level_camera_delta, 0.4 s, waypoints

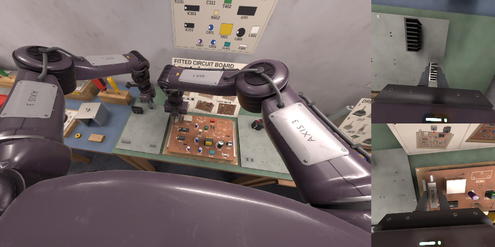R -45 575 384, 0 100 0, 99 0 -14, 25. L -212 594 501, 1 100 0, 15 0 99, 17. Base. Camera 635, 0 86 52, 100 0 0

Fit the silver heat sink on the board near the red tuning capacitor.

R501491500501500500500 L500491500500500500491 B500500500
